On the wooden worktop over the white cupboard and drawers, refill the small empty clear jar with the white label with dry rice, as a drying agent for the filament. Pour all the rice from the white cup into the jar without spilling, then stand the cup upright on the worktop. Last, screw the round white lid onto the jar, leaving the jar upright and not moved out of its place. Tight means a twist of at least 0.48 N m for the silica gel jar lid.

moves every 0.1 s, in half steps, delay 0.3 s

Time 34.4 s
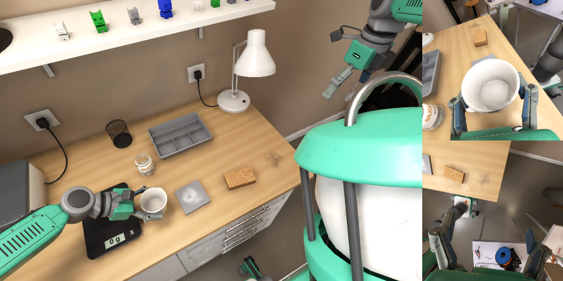C552 R585593364500600500589500545116e574521282 L457664313578557526531501405076e387597228

L529566476
L513556491
L502540499
L502524499
hold
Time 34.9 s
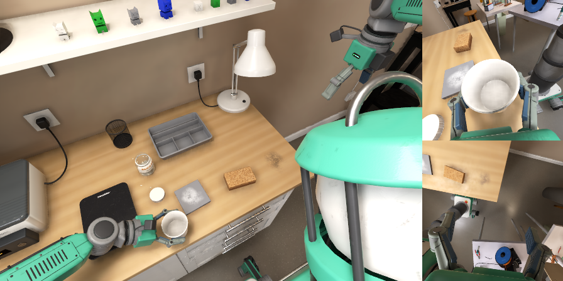C552 R585594364500600500589500545116e574521282 L471677301582550527531500405076e386607225

L502500499
hold
hold
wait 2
L504496501
L506496501
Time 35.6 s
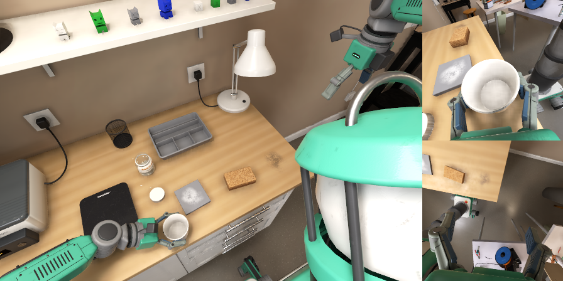C552 R585594364500600500589500545116e574521282 L471682301582550527531500405076e387611226

hold
hold
hold
L502498500500500500521
hold
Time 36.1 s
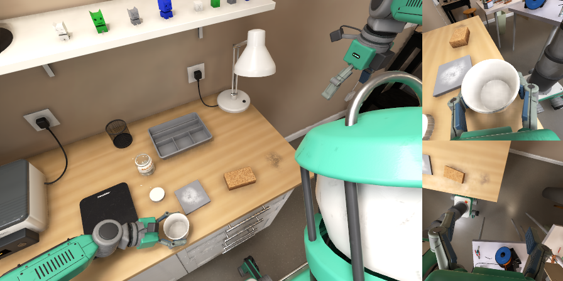C552 R585594364500600500589500545116e574521282 L472682302582550526531500405076e387611227

hold
hold
hold
hold
hold
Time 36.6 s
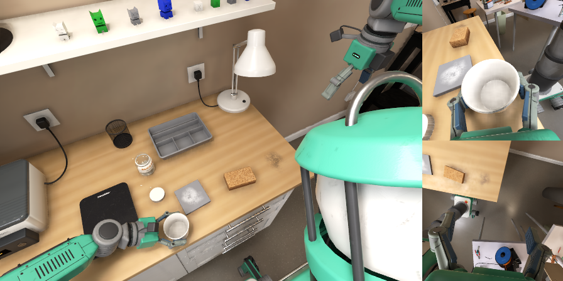C552 R585594364500600500589500545116e574521282 L471682302582550526531500405085e387611227

L502496499
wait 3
L487478493
L470454488e493480463
Re499502506 L457430491499498506500e492456457
L454424503494496517500e497438470
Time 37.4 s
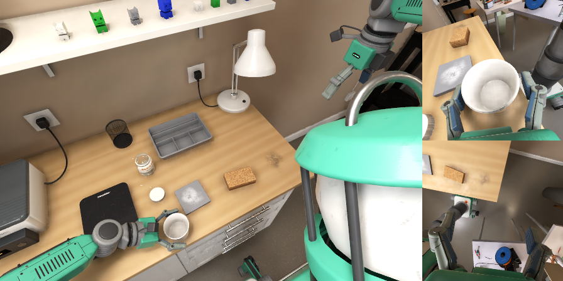C552 R585594364500600500589500545116e574521282 L471682302582550526531500405097e387611227

L460444537486492538500
L464474569477486558500
L467490591470482571500e579328647
L467498591468480572500e617334659
L467502589466480572500e649360663
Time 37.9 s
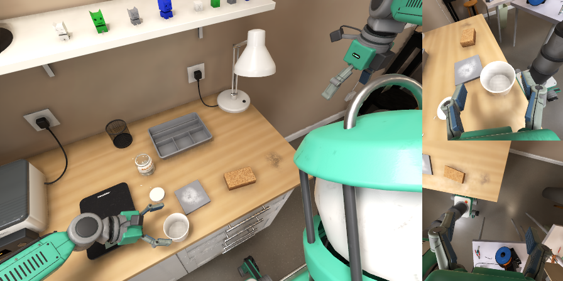C552 R585593364500600500589500545116e574521282 L461668303575561527534500406097e386597221

L464504588463480573500e671400658
L468506579467482564500e658450636
L480516555476486546500e613492599
L491522529487490526500
hold
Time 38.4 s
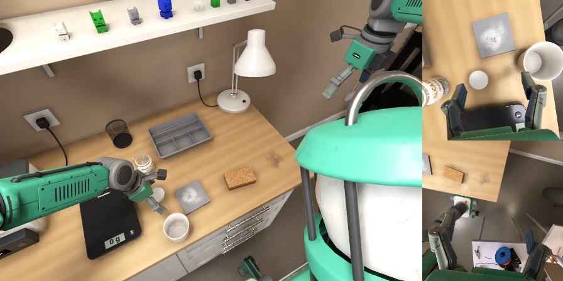C552 R586594364500600500589500545116e574521282 L452669325522597511549498413097e415561259

L498502500
hold
hold
hold
hold
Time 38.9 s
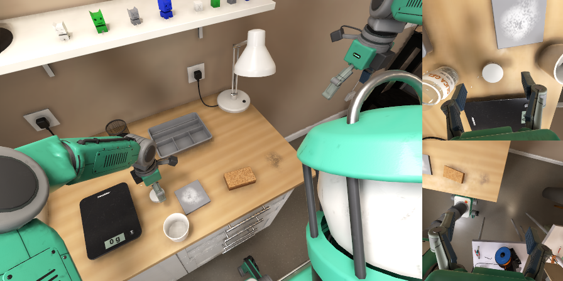C552 R586594365500600500589500545116e574521282 L449672333500600500556500417097e431560272

L499500498
hold
L499498496
hold
hold
L499520496498500501477
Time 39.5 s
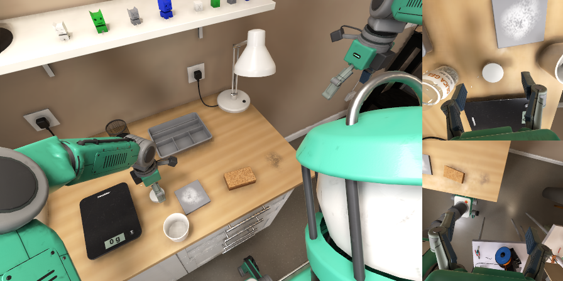C552 R586594364500600500589500545116e574521282 L449672333500600501555500417097e431560272

L495540495
L495554495
L495548497
L499538496e496532517
L500524498
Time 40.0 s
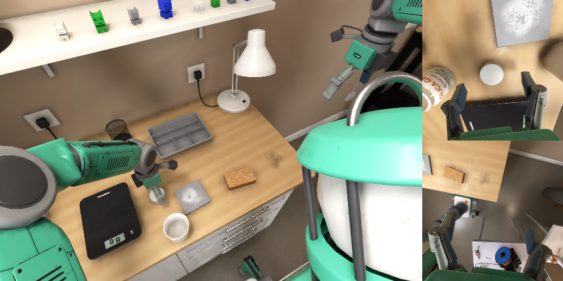C552 R586594364500600500589500545116e574521282 L448678332500600499555500417096e432562274

L500512498
hold
hold
hold
hold
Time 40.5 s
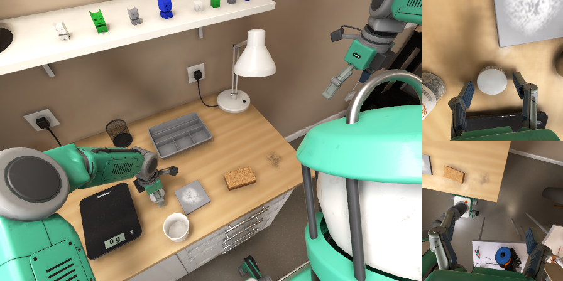C552 R586594364500600500589500545116e574521282 L447686332500600499555500417074e431568278

hold
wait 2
R500498498500500500470 L500498498500498500460
L500498498500498500460
L501498496500500500460
R501496496 L501496496500500500461
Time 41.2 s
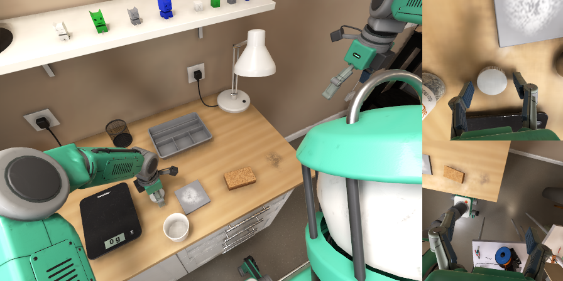C552 R586594364500600500589500545116e574521282 L447686332500600499555500417074e432568278

L500496498
hold
R494506490498506500500 L500484498
R484526475491518496500 L500458498
R468550455483532494500e475512508 L496426501
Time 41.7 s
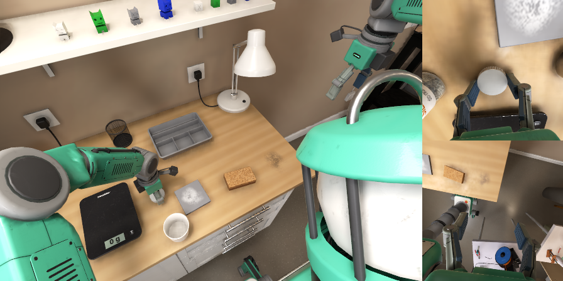C552 R586594364500600500589500545086e574521282 L447686332500600499556500417053e432568278

R452568436475542492500e497504512 L490402506502498500500
R438574427471548493500e518496519 L477394517500492500500
R426574424470552495500e525494531 L460404535500484500500
R416572425469552499500e527496542 L441426553498476500500
R402570430468552502500e521500555 L428454566500470500500
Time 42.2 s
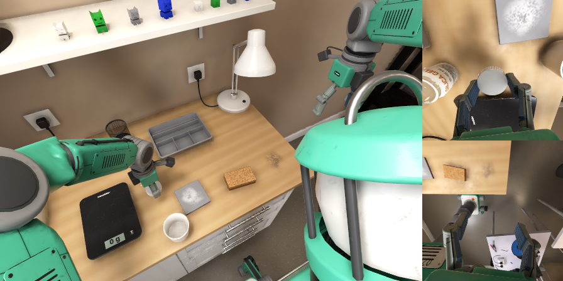C552 R578605355503599486597500523086e571522282 L446671333500600500557501418053e431561273

R393568434468552504500e508510560 L428472566500468500500
R385564440469554509500e503516569 L438484557502472500500
R377560447470554511500e489522567 L458490537502482500500
R371556455471554516500e475528566 L480494516
R365556464473554518500 L495496503501498502500
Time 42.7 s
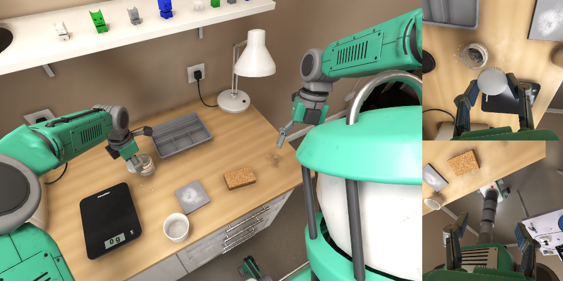C552 R554624337492592461597499477086e575522291 L430656348500600499574499433053e428562272

R360552475476554521500
R356550489478554523500
R357546501479554526500e472554580
R359546512481554526500e471562581
R362544523483554527500e477570583
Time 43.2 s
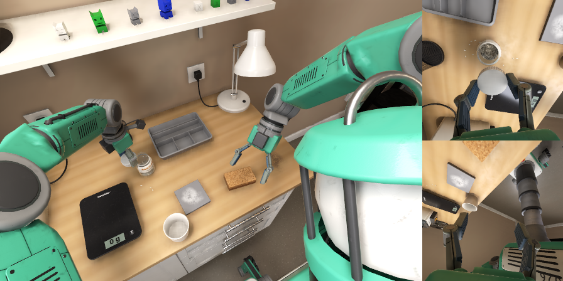C552 R520639328460578451577499436086e569529306 L426656352500600500578500437053e428565274

R366542534486554530500e481580586
R371538544490556532500e478586579
R379538554492556531500e467590564
R387538563494556532500e452594544
R398536571498554532500e438594524
